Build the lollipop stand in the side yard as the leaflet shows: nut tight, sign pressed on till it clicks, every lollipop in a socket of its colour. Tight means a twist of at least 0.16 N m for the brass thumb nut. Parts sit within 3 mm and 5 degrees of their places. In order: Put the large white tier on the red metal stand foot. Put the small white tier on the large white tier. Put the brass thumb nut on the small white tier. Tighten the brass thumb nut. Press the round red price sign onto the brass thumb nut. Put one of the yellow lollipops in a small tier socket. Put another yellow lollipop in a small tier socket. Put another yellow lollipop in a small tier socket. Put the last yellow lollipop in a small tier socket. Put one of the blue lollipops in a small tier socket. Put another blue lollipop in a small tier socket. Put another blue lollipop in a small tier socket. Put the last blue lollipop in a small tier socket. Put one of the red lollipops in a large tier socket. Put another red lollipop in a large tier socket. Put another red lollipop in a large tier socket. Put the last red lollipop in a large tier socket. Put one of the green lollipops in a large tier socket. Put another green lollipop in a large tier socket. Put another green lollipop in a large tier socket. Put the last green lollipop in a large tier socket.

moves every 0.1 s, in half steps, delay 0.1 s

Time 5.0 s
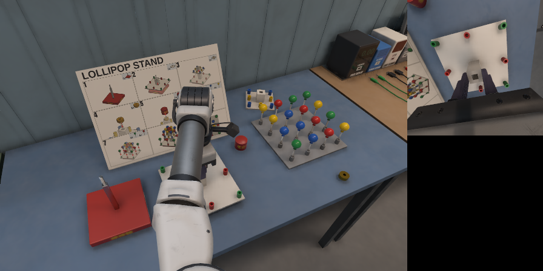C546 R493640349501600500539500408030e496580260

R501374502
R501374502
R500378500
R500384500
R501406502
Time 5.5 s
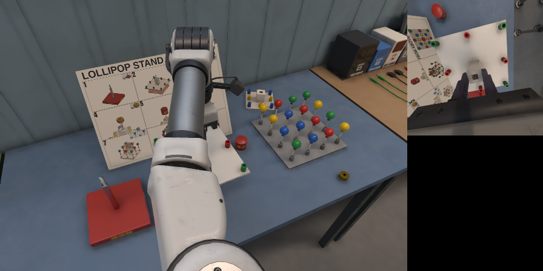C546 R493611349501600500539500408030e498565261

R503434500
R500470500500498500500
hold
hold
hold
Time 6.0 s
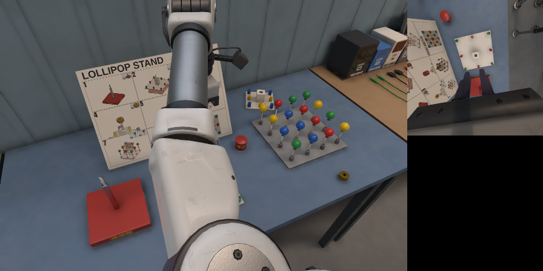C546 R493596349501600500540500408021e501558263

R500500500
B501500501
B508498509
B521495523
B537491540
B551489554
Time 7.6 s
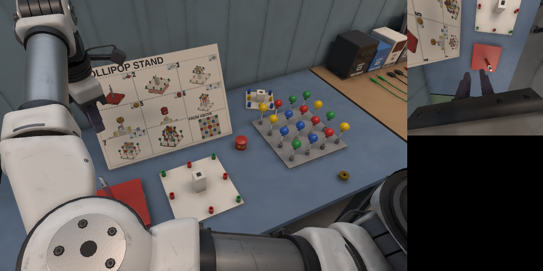C546 R440596348500600501566500425021e473558268

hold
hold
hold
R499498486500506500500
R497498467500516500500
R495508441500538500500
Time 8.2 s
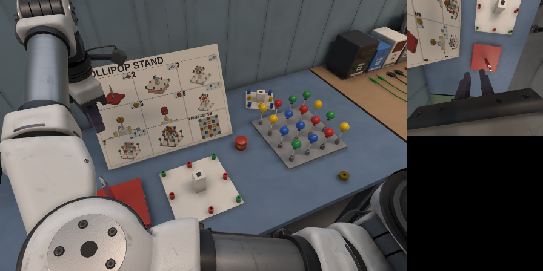C546 R440596348500600500565500424021e473558267

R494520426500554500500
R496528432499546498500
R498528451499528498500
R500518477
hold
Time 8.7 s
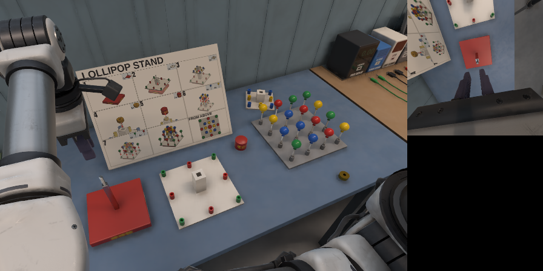C546 R439600333500600501538500408021e474563254

R500500500
hold
R501500502
R514496505
R529496508500500500503
R555510516
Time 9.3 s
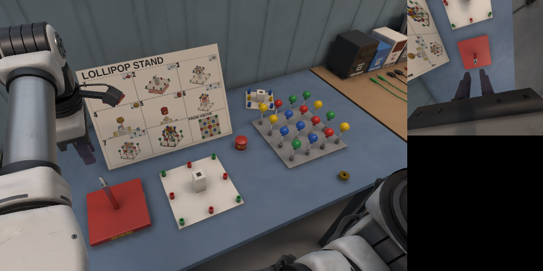C546 R440601332501600500536500407021e475563253

R575532523500500500515
R592552528
R597562529500498500514
R599568531
R597570529502496499500
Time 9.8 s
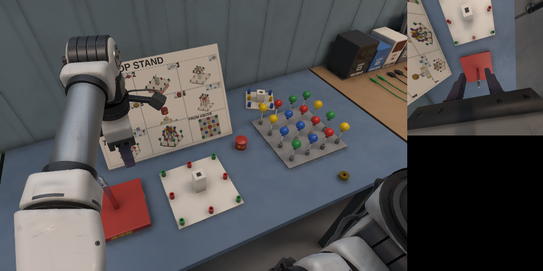C546 R456608337500600500536500407043e474565251

R596570530
R596572527
R593570527499498498500
R587568525499498498503
R566556520
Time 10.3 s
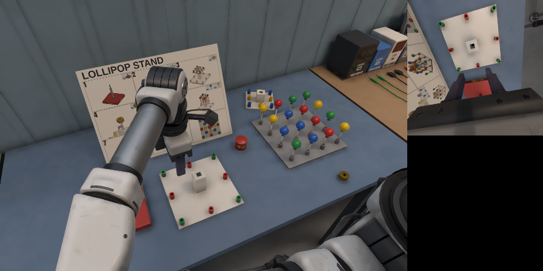C546 R481626345500600500538500408048e471571257

R545542513
R523522507
hold
hold
hold
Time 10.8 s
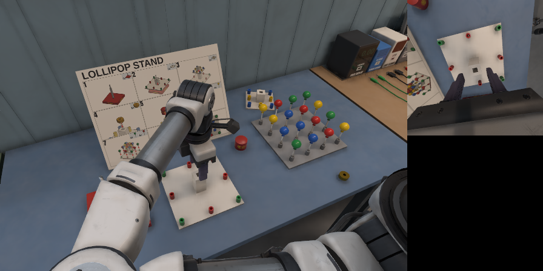C546 R493637349500600500539500408051e470575263

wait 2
R500516500500500500497
R500532500500500500495
R500540500
R500536500
R500522500
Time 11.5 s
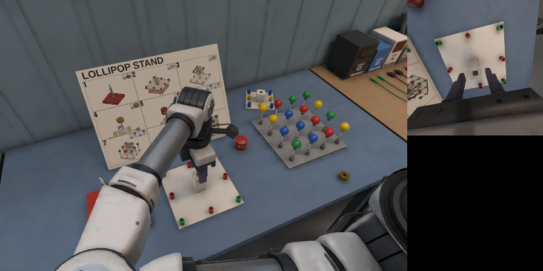C546 R493642349501600500539500408046e470577263

R500508500
hold
R502500499501500502474
R500500500
R500500500500500500500
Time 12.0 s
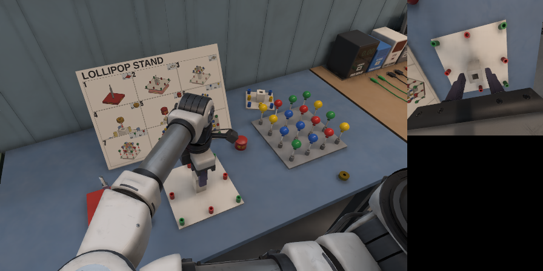C546 R493645349500600500539500408046e469578263

hold
hold
hold
hold
hold
R500474500
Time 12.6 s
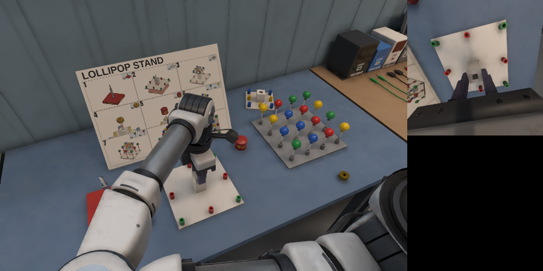C546 R493645349500600500539500408030e469578263

R500446500
R494410499
R488388497
R475380494
R466384491
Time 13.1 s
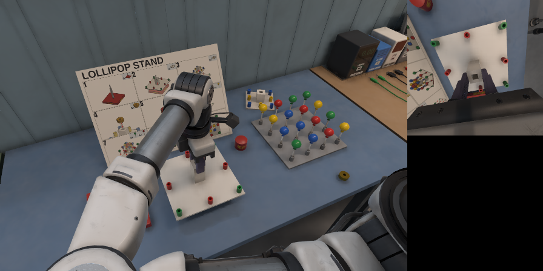C546 R493632349500600500539500408030e471570262

R455396487
R446410486
R435426481500502500500
R426438479
R412452474
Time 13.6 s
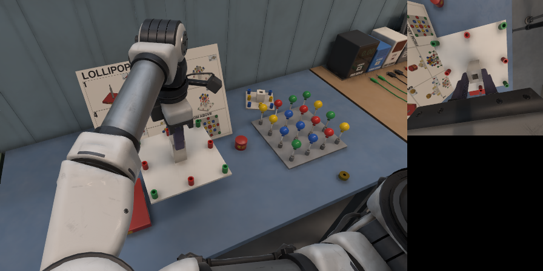C546 R482606346500600500539500408030e474561257

R401464469501502502500
R391474465e505496484
R382484464498502501500e510480487
R385496464498502501500e508482494
R397510468e500502497
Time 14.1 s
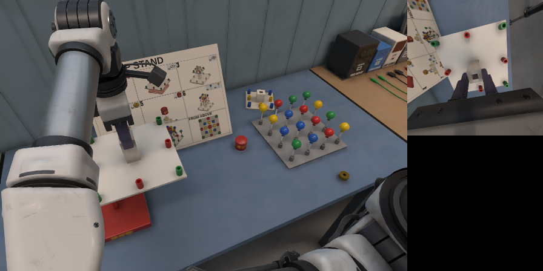C546 R455596337501600500536500407030e476559253

R427526477
R458534487
R483524498
hold
R501500502
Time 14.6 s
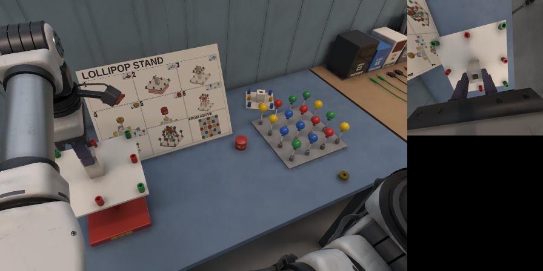C546 R439601331500600500536500407030e475561252

hold
hold
hold
R502504499
R503512500
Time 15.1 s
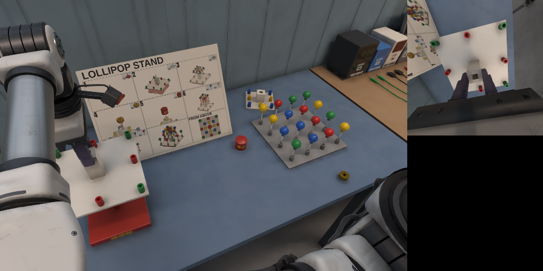C546 R439601332500600500536500407030e475561252

R502524499
R500530500
R499534498
R500532500
R502526499
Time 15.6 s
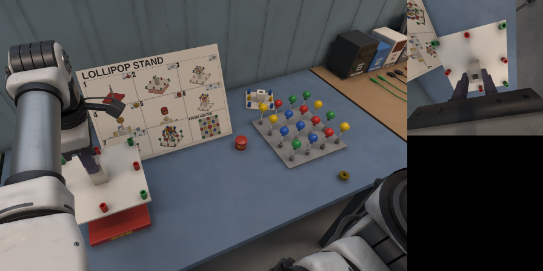C546 R439608332500600500536500407030e475564251

R502522499
R500518500
R500516500
R500508500
hold
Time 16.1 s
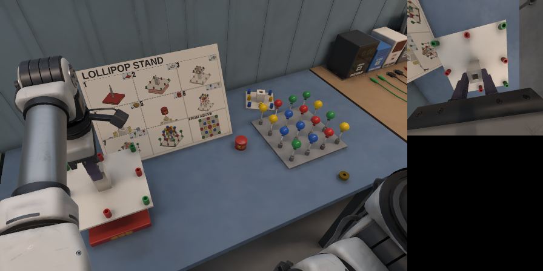C546 R439614332500600500536500407030e474567251

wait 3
R500514500
R500534500
R500554500
R500562500
R500566500
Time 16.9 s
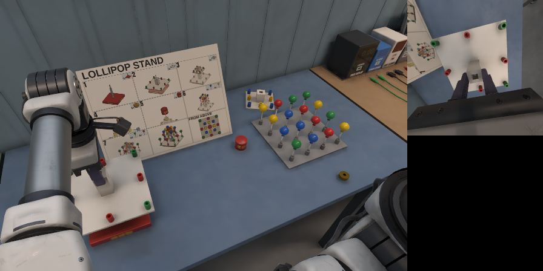C546 R439620332500600500536500407030e474571250

R500566500
R500558500
R500550497
R500536497
R500524500
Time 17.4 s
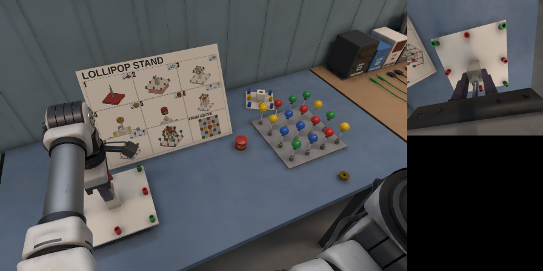C546 R439636332500600500536500407030e473578249

R500510500
hold
hold
R500500500500502500514
hold
hold
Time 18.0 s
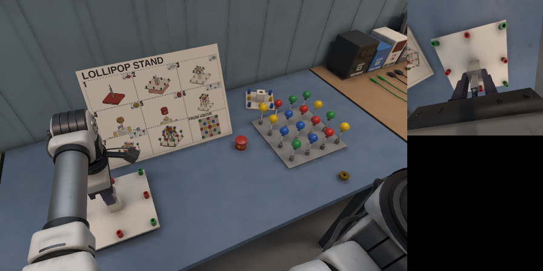C546 R439639332500600501536500407030e473580249

hold
hold
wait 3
R518484507
R539468518
R571462537500502500500
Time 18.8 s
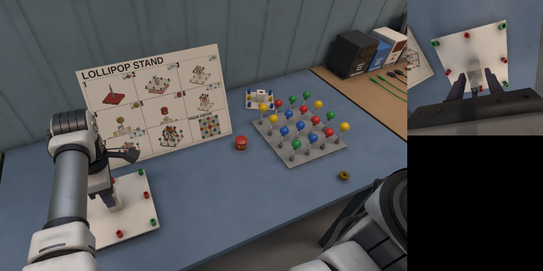C546 R440638332500600501535500406044e473579249

R596468550500506500500
R610478559500508500500
R612484565500508500500
R613490570502510499500
R611492574502510499503
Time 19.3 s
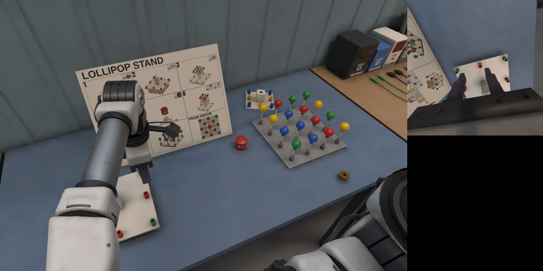C546 R463631345500600500531501405044e471574256

R610494575499512498500
R608496579499512498504
R606498583500514500500
R603500585502514499500
R602500588502514499500
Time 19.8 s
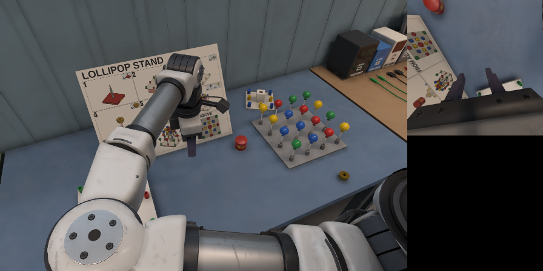C546 R490630365500600500521500402048e469571278

R599500591502514499500
R594500594500514500503
R591502597500516500500
R589502601503516500500
R586502603503514500500
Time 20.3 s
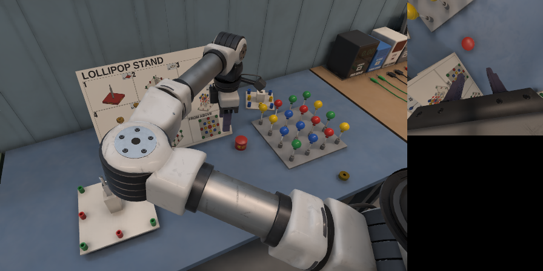C546 R514630388500600500508499400051e475571309

R582502604502512499500
R578502606502512499500
R575504609503512500500
R572508611501512502500
R569512614501510502500
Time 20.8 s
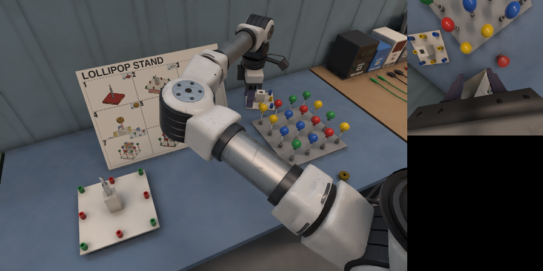C546 R535631416501600500496500400051e492572337

R563518613503508500500
R557528608503506500500
R547536598503506500500
R532544571
R517546542
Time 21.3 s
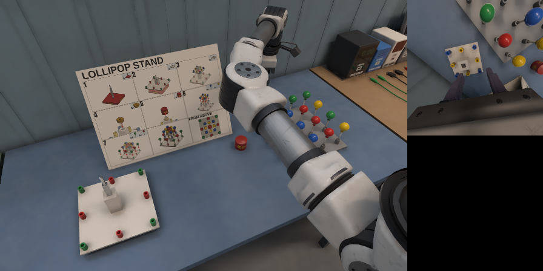C546 R549635441501600500490500401051e521578359

R503532518
hold
hold
hold
R497520502500500500497
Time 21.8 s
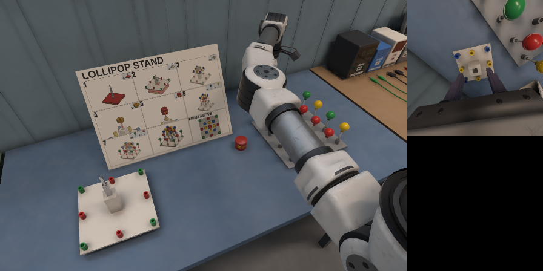C546 R552643449501600501489501401051e528582362

R492540503497502500495
R494552502
R498546501500500500500
R500530500
hold
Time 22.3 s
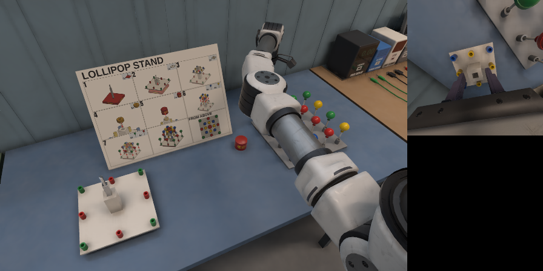C546 R551650449501600499488499401046e529587362

hold
R500500500500500500478
hold
hold
hold
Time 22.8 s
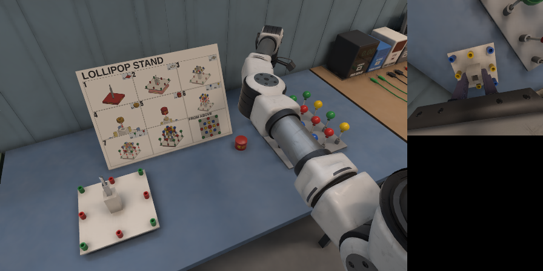C546 R551653449501600500488500401030e529587362

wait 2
R500472500
R499442498
R494412489
R490404477
R485404467500498500500
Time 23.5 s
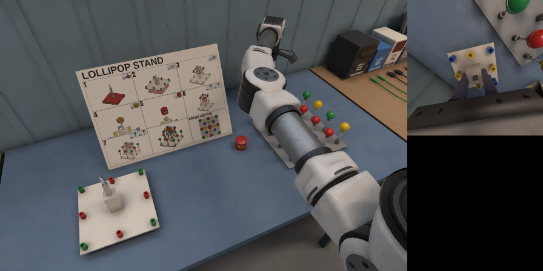C546 R551643448501600500488500401030e528582362

R480412457
R473420448499496498500
R468426439
R461432426499496498500
R455438418497494500500
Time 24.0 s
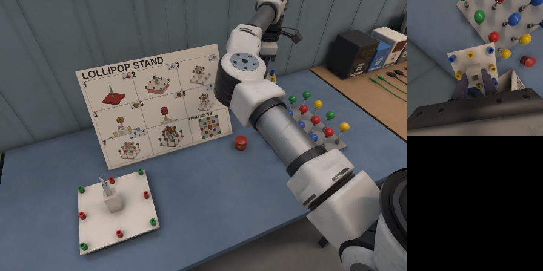C546 R546621437501600500490501400030e513570353

R447446410497492500500e418474429
R439454403499492498500
R432460398500490500500
R427466394498488501500
R422474394497486500500
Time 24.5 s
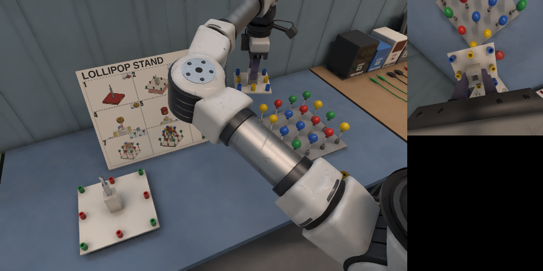C546 R532608413501600501497501400030e492562334

R416480393499486498500
R412488394499486498500
R408492396499486498500
R404494400497484500500
R401496402498484501500
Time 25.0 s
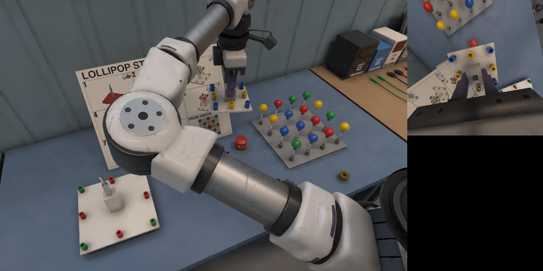C546 R512603386500600501509501400030e477560305

R399498406500484500500
R395502409500486500500
R393502413499486498500
R391502417498486501500e504490396
R388502419498486501500e511484406
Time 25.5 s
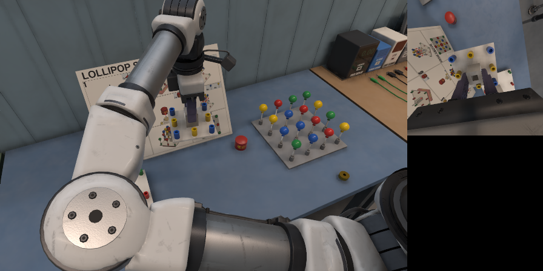C546 R489603364500600501520501402030e471563276

R387502420498488501500e511494416
R385504424500490500500
R384508430500490500500
R385514434500492500500
R388516439498492501500
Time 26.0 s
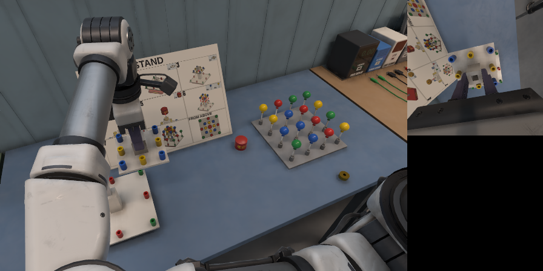C546 R458604342501600501531501405030e473564256

R410522455
R440524470
R470518487
R489506496
hold
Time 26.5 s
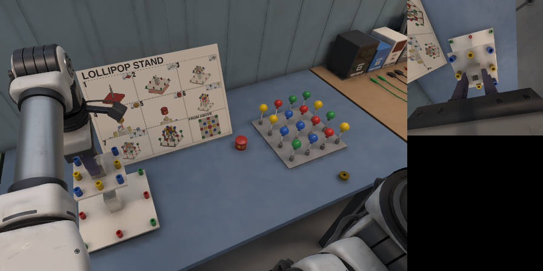C546 R439609331500600500535500406030e474568251

hold
R500504500501498502500
R500510500
R500520500
R500530500
R500534500
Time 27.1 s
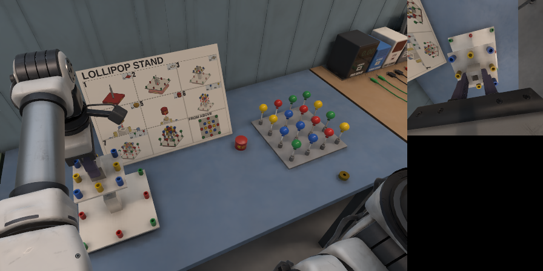C546 R439611331499600501536501407030e474569250

R500532500
R500528500
R500526500
R500528500
R501532502
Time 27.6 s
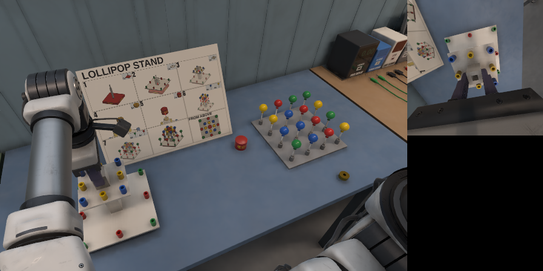C546 R439619331499600501536501407030e473573250

R499538498500498500500
R499538498
R499530498500498500500
R500522500
R499512498
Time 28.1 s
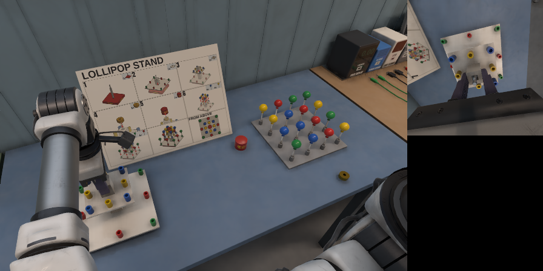C546 R439628332500600501537501407030e473577249

R499504498500498500500
hold
hold
R499502498500500500514
hold
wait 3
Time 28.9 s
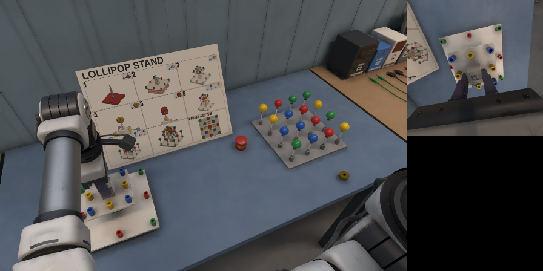C546 R439629332500600501537501407030e473578249

hold
R501498502
hold
hold
hold
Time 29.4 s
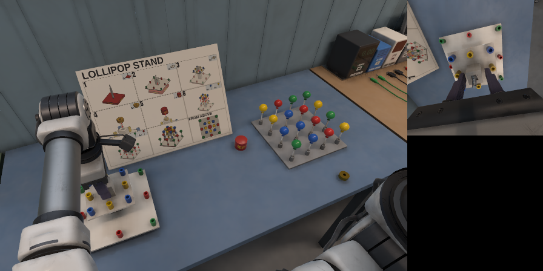C546 R439629331500600501537501407044e473578249

R500480500
R506462501
R542462506500494500500
R582476513500486500500
R613492517500478500500
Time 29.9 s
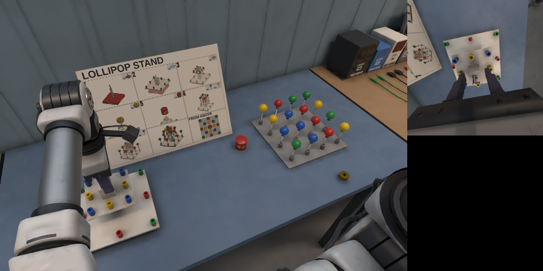C546 R442624332500600501539501408044e473575248

R626502517500472500500
R632512518499466498500
R633516519500462497500
R633518519500456497500
R633520519502454499500
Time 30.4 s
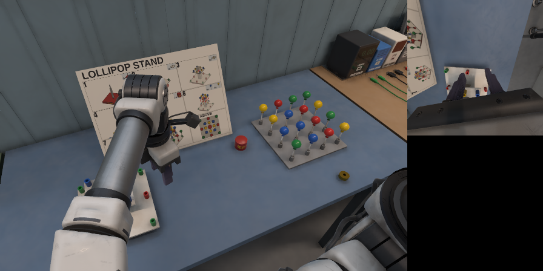C546 R476625337499600501564501423044e474571248

R632522518502450499500
R630524519500448497500
R630524519500446497500
R633526519500446497500
R633526519500446497500
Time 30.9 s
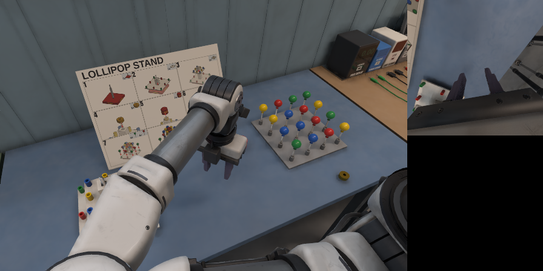C546 R505630342500600500589501454044e472567259

R632526518500444497500
R630526519500444500500
R630526519502446499500
R631526521502448499500
R632526518500450497500
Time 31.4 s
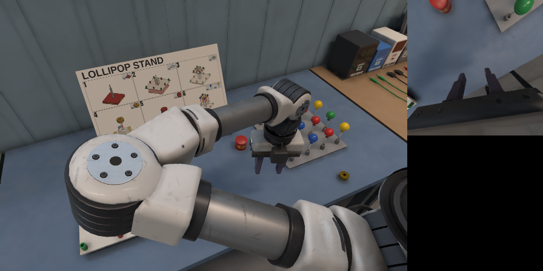C546 R538637347500600500600500500044e473561289

R632526518500452497500
R630526519502454499500
R630528519502458499500
R629528518502462499500e596520633
R626530517500468497500e602526618
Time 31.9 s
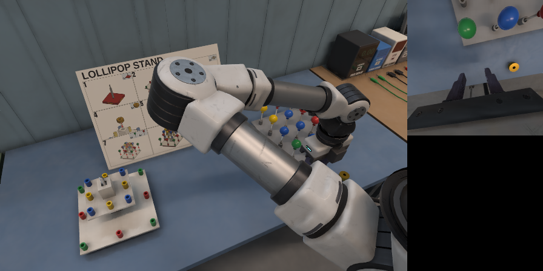C546 R574644353500600500590500543044e489559328

R621528516500474497500e605526601
R597526515502482499500
R569520508502490499500
R534512505
R512504503500498500500
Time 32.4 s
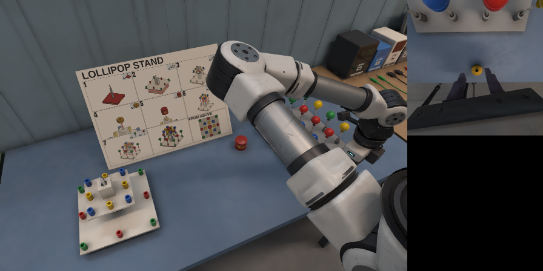C546 R599651356501600500581499558044e512565351

hold
hold
R497516500500488500500
R497530500500474500496
R497538500499468498500
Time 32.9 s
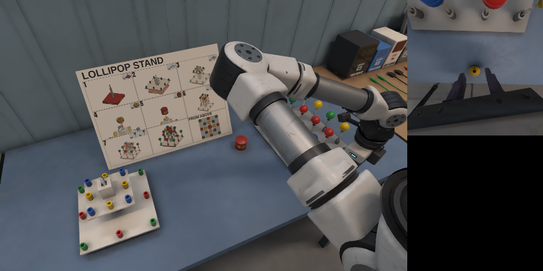C546 R599652357500600500579500561044e514566353

R497534500500472497500
R497522500502482499500
hold
hold
R500500500500500500477
